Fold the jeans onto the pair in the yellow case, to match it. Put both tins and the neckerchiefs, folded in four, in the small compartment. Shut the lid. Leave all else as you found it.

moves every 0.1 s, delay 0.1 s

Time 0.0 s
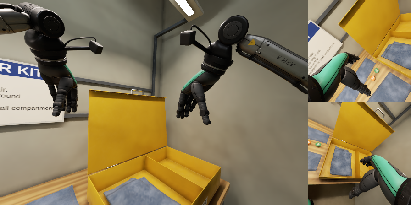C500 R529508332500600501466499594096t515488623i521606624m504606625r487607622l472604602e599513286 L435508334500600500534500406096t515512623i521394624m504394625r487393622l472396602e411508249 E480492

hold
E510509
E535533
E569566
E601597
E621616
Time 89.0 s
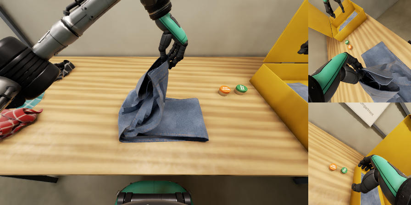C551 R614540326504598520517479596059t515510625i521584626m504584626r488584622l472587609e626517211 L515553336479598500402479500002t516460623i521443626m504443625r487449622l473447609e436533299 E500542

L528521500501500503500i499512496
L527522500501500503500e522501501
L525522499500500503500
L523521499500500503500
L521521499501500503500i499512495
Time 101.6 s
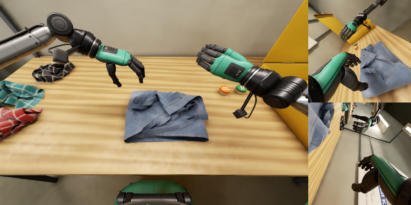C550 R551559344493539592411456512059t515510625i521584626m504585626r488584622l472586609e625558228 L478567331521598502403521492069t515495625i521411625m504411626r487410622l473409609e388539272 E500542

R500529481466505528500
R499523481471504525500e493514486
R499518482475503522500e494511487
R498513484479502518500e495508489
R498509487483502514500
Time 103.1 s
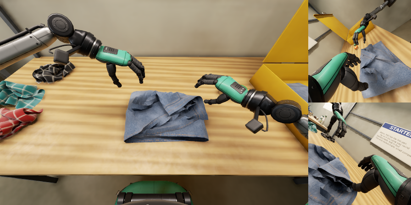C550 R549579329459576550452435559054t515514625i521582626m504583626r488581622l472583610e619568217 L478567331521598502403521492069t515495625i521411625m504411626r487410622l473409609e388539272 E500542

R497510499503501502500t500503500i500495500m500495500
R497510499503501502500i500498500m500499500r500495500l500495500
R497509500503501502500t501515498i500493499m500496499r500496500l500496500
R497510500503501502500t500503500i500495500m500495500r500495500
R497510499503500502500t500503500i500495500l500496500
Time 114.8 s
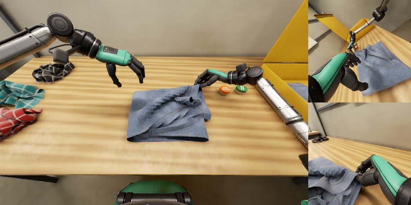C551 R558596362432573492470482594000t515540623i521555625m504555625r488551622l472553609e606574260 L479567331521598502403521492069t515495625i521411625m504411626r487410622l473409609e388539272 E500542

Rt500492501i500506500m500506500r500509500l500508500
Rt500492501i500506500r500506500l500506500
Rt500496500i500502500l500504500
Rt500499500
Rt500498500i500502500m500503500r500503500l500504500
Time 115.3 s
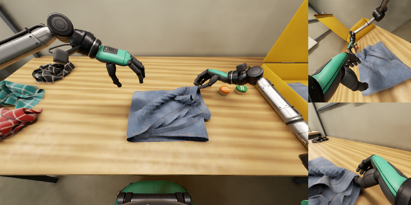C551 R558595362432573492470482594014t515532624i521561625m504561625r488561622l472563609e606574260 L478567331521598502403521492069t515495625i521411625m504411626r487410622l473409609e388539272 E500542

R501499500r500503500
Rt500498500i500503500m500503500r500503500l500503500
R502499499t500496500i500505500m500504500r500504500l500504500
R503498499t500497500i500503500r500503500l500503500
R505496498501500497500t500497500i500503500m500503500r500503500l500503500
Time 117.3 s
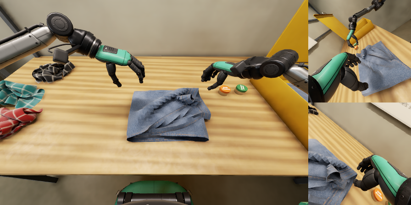C551 R558579343482597515470480593032t515524624i521570625m504570625r488571622l472573609e624554246 L478567331521598502403521492069t515495625i521411625m504411626r487410622l473409609e388539272 E500542

R488506482502501494500
R487508483502501495500
R487512483502501495500
R487513484502501495500
R492509490
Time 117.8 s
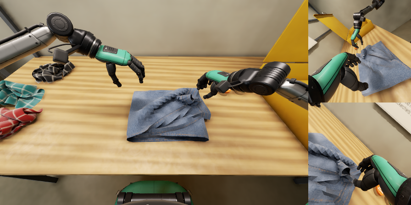C551 R552585334492598519471479593032t515524624i521570625m504570625r488571622l472573609e624554243 L478567331521598502403521492069t515495625i521411625m504411626r487410622l473409609e388539272 E500542

R497502497501500499500
hold
hold
R499506503496500499500t500498500i500501500m500502500r500502500l500502500
R499513506492500497500t500497500i500503500m500503500r500503500l500503500
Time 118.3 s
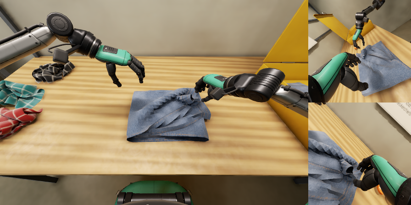C551 R551586334494598518470481594032t515523624i521570625m504570625r487571622l472573609e623556244 L478566331521598502403521492069t515495625i521411625m504411626r487410622l473409609e388539272 E500542

R499515506491500497500
R498513505492499497500
R499511502494500498500
R499511500497500499500
R500510499499500500500
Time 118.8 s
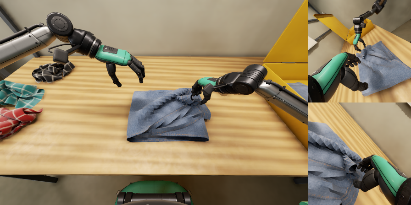C551 R551594335498600506470494595037t515521624i521573625m504573625r487574622l472575609e619562250 L478567331521598502403521492069t515495625i521411625m504411626r487410622l473409609e388539272 E500542

R500510500499500500500
R500509500498500499500
R500508500
R500504500
hold
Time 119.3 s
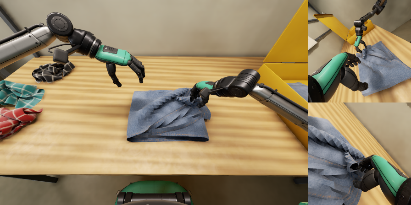C551 R551598335499600503469496595037t515521624i521573625m504573625r487574622l472575609e618563250 L478567331521598502403521492069t515495625i521411625m504411626r487410622l473409609e388539272 E500542

hold
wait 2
Rt500501500r500496500l500497500
Rt500506499i500498500m500499500r500495500l500495500
Rt500502500i500499500m500498500r500498500l500498500
Rt500503500m500499500r500498500l500497500
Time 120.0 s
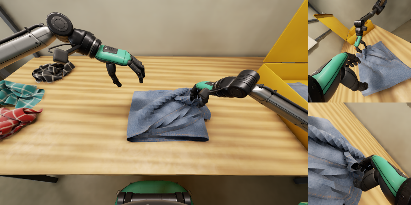C551 R551598335499600504469496595033t515524624i521572625m504572625r487570622l472572609e618563250 L478567331521598502403521492069t515495625i521411625m504411626r487410622l473409609e388539272 E500542

Rt501508499i500496500m501498500r500498500
Rt500501500i499500500m501500500r500499500l501500500
Rt500504499i500497500m500498500r500497500l501498500
Rt499497501i500499500r500500499l501500500
Rt500501500i500499500m499500500r500498500l500498500
Rt500507499i500496500m500498500r500498500l500498500
Rt500502500m500496500r500498500
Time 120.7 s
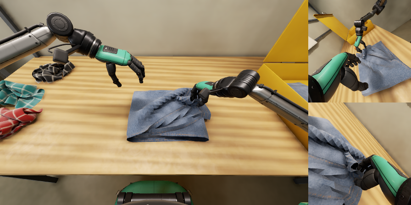C551 R551598335499600504469496595027t515527624i521569625m504570625r488567622l473570609e618563250 L478567331521598502403521492069t515495625i521411625m504411626r487410622l473409609e388539272 E500542

hold
Rt500502500m500499500r500497500l500497500
Rt501510498i500495499m500498500l500496500
Rt501516495i500493498m500497499r500497500
Ri500493498m500496499r500498500l500498500
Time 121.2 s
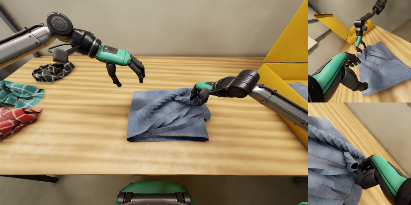C551 R551598335499600504469496595014t516536623i521563625m504566625r488563622l473565609e618563250 L478567331521598502403521492069t515495625i521411625m504411626r487410622l473409609e388539272 E500542

Rt501509497i500495499m500497499r500498500l500498500
Rr500498500
R500500499m500498499r500498500l500498500
Ri499496499r500498500l500498500
Rt500505499m500498500
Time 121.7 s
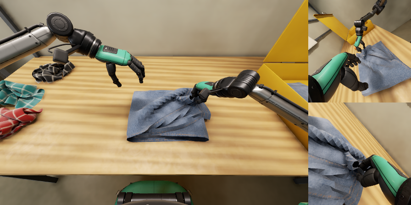C551 R551598335499600504469496595002t516544620i521559624m504561623r488560622l473562609e618563250 L478567331521598502403521492069t515495625i521411625m504411626r487410622l473409609e388539272 E500542

R500499500
Ri500495498m500498500r500499500l500499500
Rt501506498r500498500l500498500
Ri500494499m500498500
hold
Rr500499500
Rt501507497i500493497m500497499r500498500l500499500
Rt501508497
R501498498l500499500
R503494494502499501500i499493498
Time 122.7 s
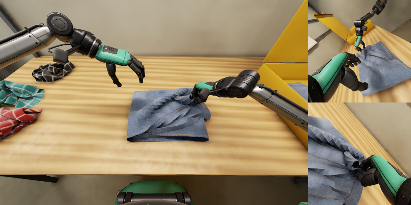C551 R551598335499600504469496595000t516544621i521559624m504559624r487556622l472558609e618563250 L478567331521598502403521492069t515495625i521411625m504411626r487410622l473409609e388539272 E500542

R504492492503499501500
R505491491503499501500
R505491491503499501500
R504490492504499501500
R504491492504499501500
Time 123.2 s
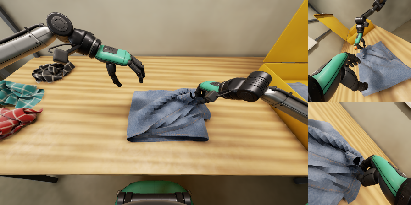C551 R553594331497600509468491594000t516544621i520559625m504559624r487556622l472558609e623556244 L478567331521598502403521492069t515495625i521411625m504411626r487410622l473409609e388539272 E500542

R505491491503499501500
R504493493502499501500
R502496496
hold
R500500500
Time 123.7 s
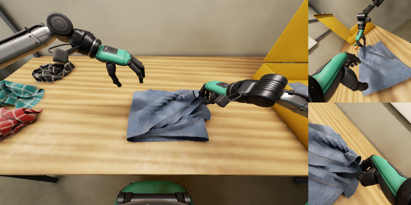C551 R554590328495599513466486593000t516544621i520559625m504559624r487556622l472558609e626549240 L478567331521598502403521492069t515495625i521411625m504411626r487410622l473409609e388539272 E500542

hold
hold
hold
hold
R503500499502494502500
R505500497504489503500
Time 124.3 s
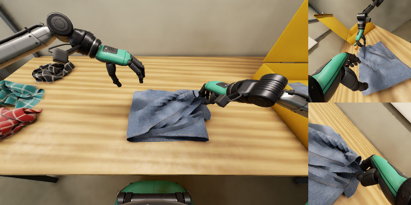C551 R554591328494599514463485592000t516544621i520559625m504559624r487556622l472558609e627547239 L479567331521598502403521492069t515495625i521411625m504411626r487410622l473409609e388539272 E500542

R506499496504486503500
R506499497504486504500
R506500498505486504500
R506500497505486504500
R506500497504486504500
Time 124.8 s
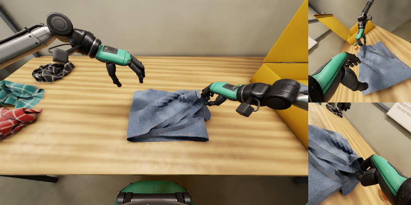C551 R557591327484597519443475578000t516544621i520560625m504559624r487556622l472558609e629533234 L479567331521598502403521492069t515495625i521411625m504411626r487410622l473409609e388539272 E500542

R507500498504487504500
R507500498505487504500
R506500498505487503500
R505500499505487503500
R505500499504486504500i500492497
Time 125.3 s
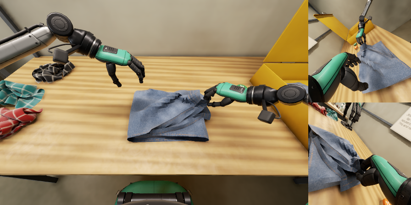C551 R559591326473594521428465560000t516544621i520560625m504560624r487556622l472558609e629530233 L479567331521598502403521492069t515495625i521411625m504411626r487410622l473409609e388539272 E500542

R506500499504486505500
R506501499503486507500
R506502499503486508500
R506502500503486507500
R505503500503486507500
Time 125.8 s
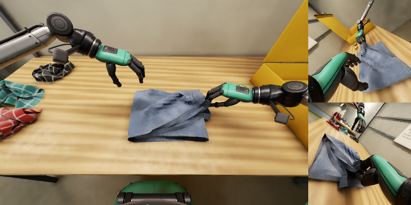C551 R562591325457588518420453537000t517545621i521560625m504560624r488556622l472558609e629537235 L478567331521598502403521492069t515495625i521411625m504411626r487410622l473409609e388539272 E500542

R505504500502486507500
R506505500502486507500
R506505501502486507500
R505506501502486507500
R504505501502487507500
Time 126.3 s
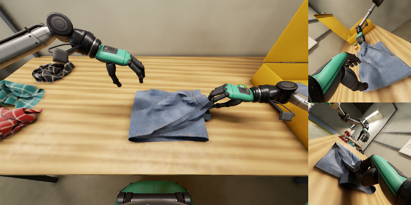C551 R564594325442581509420441513000t517545621i521560625m504559624r488555622l472558609e625552242 L478567331521598502403521492069t515495625i521411625m504411626r487410622l473409609e388539272 E500542

R503503501501492504500
hold
hold
hold
hold
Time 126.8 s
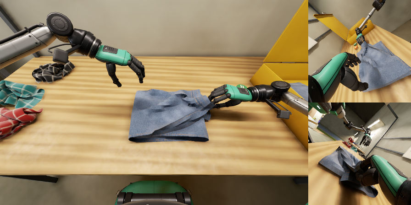C551 R564594326438579505422438507000t517545621i521560625m504559624r488555621l472558609e623556245 L478567331521598502403521492069t515495625i521411625m504411626r487410622l473409609e388539272 E500542

R500501496500499500500
R499501492500498501500
R499501490500497502500
R499501490500497501500
R499501491500497501500
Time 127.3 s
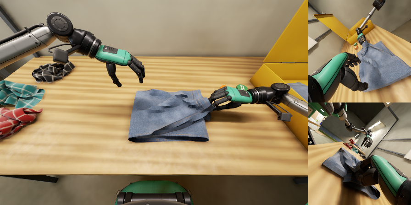C551 R564595322437578503422437504000t517545621i521560625m504559624r488555621l472558609e623556243 L479567331521598502403521492069t515495625i521411625m504411626r487410622l473409609e388539272 E500542

R499501491500497501500
R499502491500497501500e501497499
R499501491500497501500e501496499
R499500494500498501500e501498499
hold
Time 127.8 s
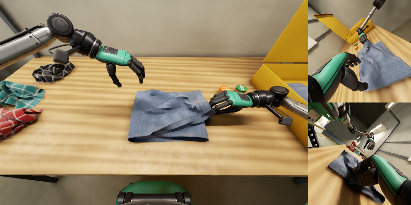C550 R563596318436577500423436501000t517545621i521560625m504559624r488555621l472558609e624555242 L478567331521598502403521492069t515495625i521411625m504411626r487410622l473409609e388539272 E500542

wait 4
Rt500507498i500492498
Rt500506498
R501499500t499502499i500495498m501499500r500502500l500501500
Rt499494501i500499499m500501500r500505500l500504500
Rt498488502i500502500m500502501r500507500l500506500
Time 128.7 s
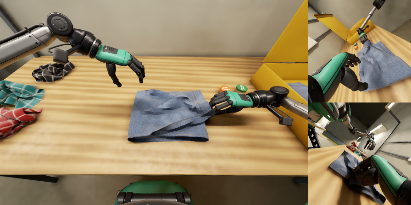C551 R563596318436577500423436501001t516543622i521559625m504559624r488557621l472559609e624555242 L478567331521598502403521492069t515495625i521411625m504411626r487410622l473409609e388539272 E500542

Rt499488503i500503501m500503501r500506500
Rt499492502i500503501r500505501
Rt500495501i500503500m500503500r500506501l500503500
R501499499t500496500i500504500m500504500r500507500l500504500
R502499499t500498500i500501500m500502500r500505500l500502500
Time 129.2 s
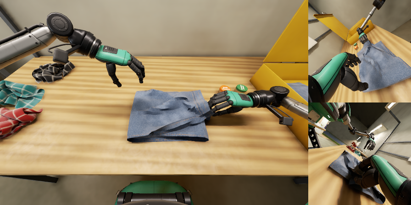C551 R563596318436577500423436501020t515530625i521564625m504566626r488565622l472566609e624554242 L478567331521598502403521492069t515495625i521411625m504411626r487410622l473409609e388539272 E500542

R502499500t500494500i500505500m500506499r500509500l500506500
R503499500t500498500i500502500m500502499r500505500l500502500
R505497500t500495500i500505500m500505499r500508500l500505500
R509496499t500498500i500502500m500501499r500504500l500502500
R514495499t500496500i500504500m500503499r500505500l500504500
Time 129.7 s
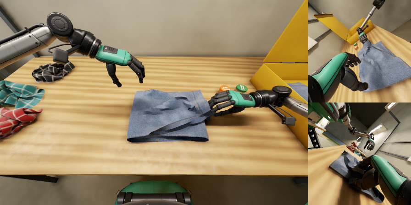C551 R566595318436577500423436501032t515525624i521570626m504573625r487574621l472572609e624554242 L478567331521598502403521492069t515495625i521411625m504411626r487410622l473409609e388539272 E500542

R518495499
R519493500t500497500i500503500r500503501l500503500
R517492500t500497500i500503499m500499499r500503501l500503500
R515489501500504497500
R513486501500509494500t500497500i500502499r500503500l500502500
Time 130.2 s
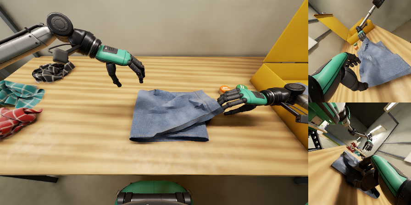C551 R575591318437578501422437502040t515521624i521575625m504577625r487577622l472576609e626550240 L478567331521598502403521492069t515495625i521411625m504411626r487410622l473409609e388539271 E500542

R512482501499512492500
R511480501499512492500t500497500i500502500m500499500r501503500l500502500
R510477502499511492500m500498500l500502500
R509476503499511493500i500501501e503465486
R506484502500507496500i500499501m500497499r500501500
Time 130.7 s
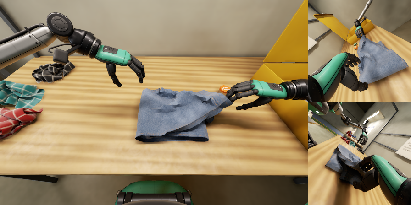C551 R581581319450586512417449521045t514518624i521578625m504578626r488579622l472578609e629531233 L479567331521598502403521492069t515495625i521411625m504411626r487410622l473409609e388539272 E500542

hold
Ri500499500m500496499r500499500
R501500499500500500500
hold
Rm500501501r500499500
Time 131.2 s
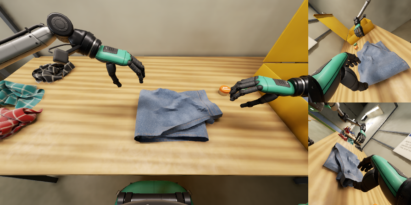C551 R581579319452586513417450522043t514518624i521576626m504574625r488578622l472579609e629529231 L478567331521598502403521492069t515495625i521411625m504411626r487410622l473409609e388539272 E500542

R499500500r500499500
hold
Rm500501500
hold
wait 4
R505491502499505498500t501499500l500501500 L504503496500501500500t500502500i500498500m500498500r500498500l500498499
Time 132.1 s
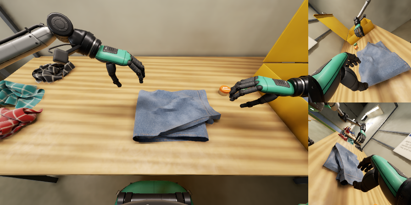C551 R581579319451586513417450522044t514518624i521576626m504576626r488577622l472579609e629529231 L478567331521598502403521492069t515495625i521411625m504411626r487410622l473409609e388539272 E500542

R509483505498510497500i500501500m500501500e500487488 L507505493500502501500t500504500i500496500m500497500r500497500l500497499
R511480505498512497500e499485488 L508507491500502501500
R511480506499511497500t500499500i500501500m500501500r500501500l500501500e499486489 L508507491500502500500t500503500i500497500m500497500r500497500l499497499
R510483505498511496500e498486489 L507509492500502501500t500502500
R510480506498512496500t500499500i500501500m500501500l500501500e498488488 L507507494500502501500t500503500i499497500m500496500r500496500l500497499
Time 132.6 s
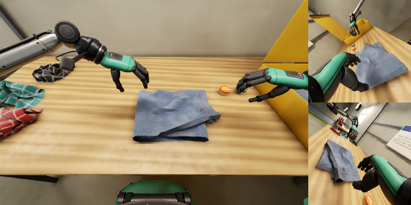C550 R587570323460590519420456540046t515516624i521577626m504577626r488578622l472580609e629522226 L482571327519598501402519495078t515500625i522407626m504407626r487406622l472405607e388540272 E500542

R508483505498512497500t500499500e498492489 L506510494500502501500l500498499
R508481506499511497500t500499500i500501500m500501500r500501500l500501500e498493489 L506509495500502500500t500503500i500497500m500497500r500497500l500497499
R508483505498511496500t500499500i500501500e499496490 L505510495500502500500i500498500
R507483505498512496500t500499500i500501500m500501500r500502500l500501500e499497490 L504511496500502501500t500503500i500497500m500497500r501497500l500497498
R507482505498512497500t500499500i500501500r500501500e498492492 L502510497500502501500l500498499
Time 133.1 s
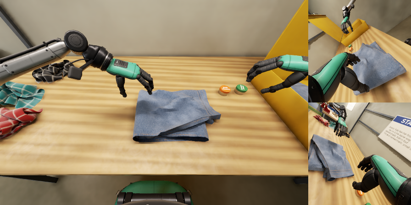C550 R592561325470593523428462559048t515515624i521578625m504579626r488579622l472581609e628518220 L485576325518598500402518499087t515504625i521402626m503403626r487402622l472402605e389542273 E500542

R506484505498512497500t500498500i500502500m500502500r500502500l501502500e497490494 L501512498500502501500
R505484505498512497500e497492493 L501511499
R505485505498513498500t500498500i500502500m500502500r500502500l500502500e497493493 L500512500
R505484505499514499500e497491493 L500513500
R505484505498514498500t500498500i500502500m500502500r500502500l500502500 L500513500
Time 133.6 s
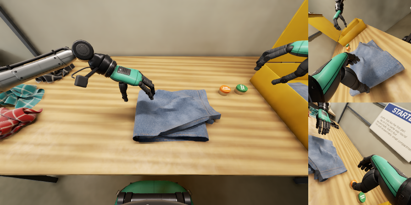C551 R595553328480595525443468576053t515513624i521581625m504581626r488582622l472583609e626513216 L486583324517598500402517501090t515505625i521401626m503401626r488400622l472400605e390544273 E500542

R505485504498514498500 L500514499
R504487504498514499500t500498500i500502500m500502500r500502500l500502500 L499515500
R504486505498514499500t500498500 L499515500
R503486505498514498500t500498500i500502500m500502500r500502500l500501500 L500516500
R503486504499514498500l500501500e485469499 L500517500
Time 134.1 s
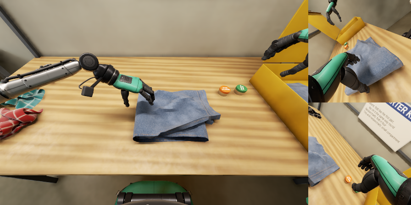C550 R598546331489596525464473589058t515510625i521583625m504583626r488584622l472586609e622503215 L485591324517598500402517500090t515505625i521401626m503401626r488400622l472400605e390547273 E500542

R502487503499513499500e483469499 L500515500
R500492502e489481501 L500509499
R500497501500502500500e496493501
Re500499500
hold
